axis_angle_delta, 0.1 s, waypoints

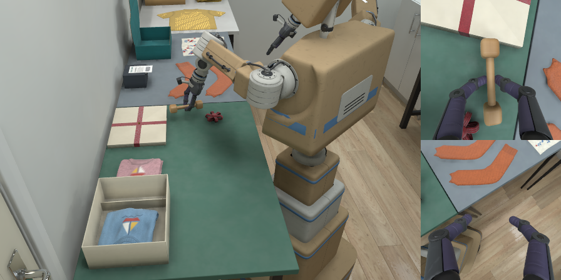R 438 -298 1008, 48 14 -86, 26 -97 -1, 70, tips 0 -44 146, 0 42 146. L 538 156 849, 30 24 -92, 88 -44 17, 9, tips 0 13 146, 0 -12 146. Base. Camera -530 1012 1694, 58 -54 -60, -69 -72 -1

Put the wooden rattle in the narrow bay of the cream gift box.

right position: 0.0 0.0 0.0; rotation: 0.23 0.17 -0.96 0.8; gripper: 7.0; thumb: 0.0 -0.1 0.0; index: 0.0 0.0 0.0
left position: 0.0 0.4 1.1; rotation: -0.28 -0.18 -0.94 3.4; gripper: 0.0; thumb: 0.0 -0.7 -0.3; index: 0.0 1.0 -0.4
base: 0.0 0.0 0.0
